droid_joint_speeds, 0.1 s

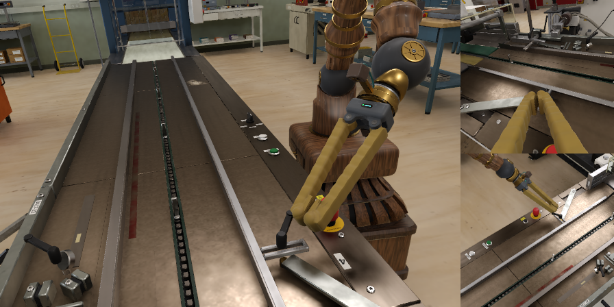R joints -76 28 109 80 -31 126, 412 921 76, 65 51 -57, 61 -79 0, 0. Camera 559 1362 412, -6 -90 -44, -99 9 -7

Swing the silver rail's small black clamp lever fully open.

[0.05, -0.17, 0.20, -0.10, 0.03, 0.08, 1.00]
